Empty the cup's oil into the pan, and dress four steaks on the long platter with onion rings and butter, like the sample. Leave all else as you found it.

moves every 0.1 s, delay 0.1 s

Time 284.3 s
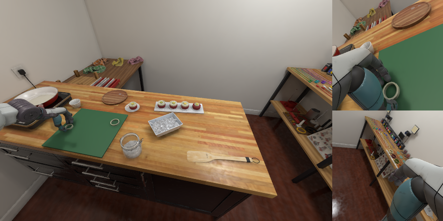C541 R659558286500600500584500554119t521486652i530630654m506630655e663551169 L346652382500600500510500401047t522476653i530409654m506409654e328550254 E512541

L500500500
hold
hold
L500501500
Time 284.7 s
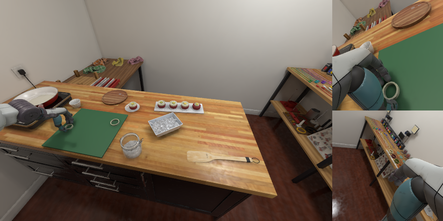C541 R659558286500600500584500554119t521486652i530630654m506630655e663551169 L346652382500600500510500401047t522476653i530409654m506409654e328550254 E512541

L500502500
hold
hold
L500501500499499500500t500496500i500503500m500504500
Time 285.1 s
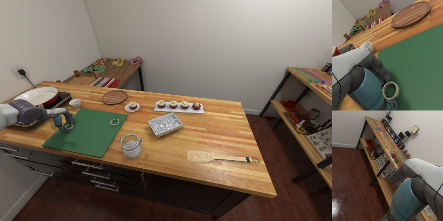C541 R659558286500600500584500554119t521486652i530630654m506630655e663551169 L346652382500600500510500401047t522476653i530409654m506409654e328550254 E512541

Lt500495500i500504500m500505500
Lt500495500m500505500
Lt500495500i500504500m500505500
L499501499t500501500i500499500m500505500
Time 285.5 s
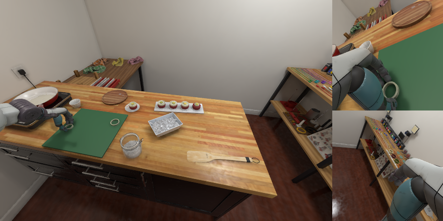C541 R659558286500600500584500554119t521486652i530630654m506630655e663551169 L346652382500600499511499401040t522472653i530411654m506413654e328550254 E512541

Li500499500m500505500
Lt500498500i500501500m501500500
Lt500493499i500503500m500499500
hold
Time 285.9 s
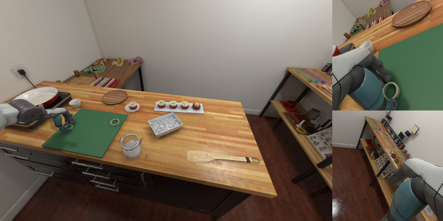C541 R659558286500600500584500554119t521486652i530630654m506630655e663551169 L346652382500600499511499401039t522473654i530411654m506417655e328550254 E512541

Lm500502499
Li500503499
L500495500
L500484500
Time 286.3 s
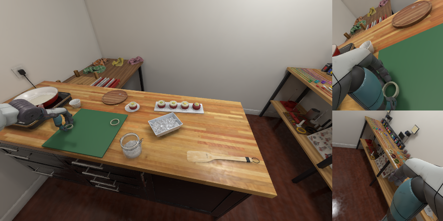C541 R659558286500600500584500554119t521486652i530630654m506630655e663551169 L346652382500600499511499401036t522470653i530411655m506416654e328550254 E512541

L505470502500501500500
L514459503499501500500
L529460507499502499500
L543473511498503499500
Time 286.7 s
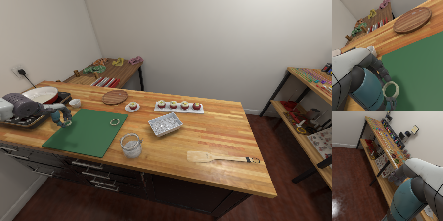C541 R659558286500600500584500554119t521486652i530630654m506630655e663551169 L348642383500600499510499401036t522470653i530412654m506416654e328549251 E512541

L554489514498503499500
L558497515498503500500
L558500515498503499500
L558500514498504499500
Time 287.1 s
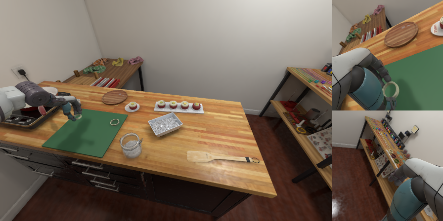C541 R659558286500600499584500554119t521486652i530630654m506630655e663551169 L368634387501600497507497400036t522470653i530412654m506416654e329549259 E512541

L558500514499504499500e512501536
L558499514499504499500e514499537
L558499515499503499500e515499537
L558501514499503499500e518501539
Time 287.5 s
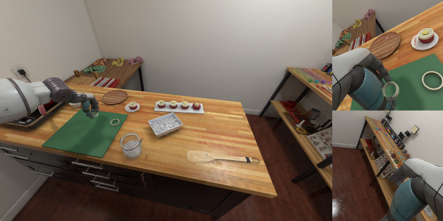C541 R659558286500600500584500554119t521486652i530630654m506630655e663551169 L391634393502600495501495400036t522470653i530412654m506416654e334550273 E512541

L558502514499503499500e520501540
L558499515499504499500
L558500514498504499500
L558500514498503499500
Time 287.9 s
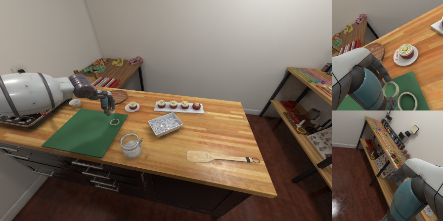C541 R659558286500600499584500554119t521486652i530630654m506630655e663551169 L415634399503600493497493400036t522470653i530412654m506416654e342550289 E512541

L558500514499503499500
L558500514499503499500e530500538
L558500515499503499500e532499538
L558499515499504499500e534499537
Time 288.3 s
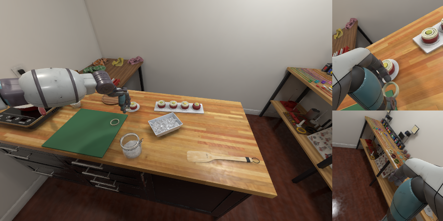C541 R659558286500600499584500554119t521486652i530630654m506630655e663551169 L438635404504599490492491401036t522470653i530412654m506416654e353551305 E512541

L557502513499504499500e535503535
L558499514499503498500e537502533
L558500514499503499500e540502533
L558500514499503499500e542502532
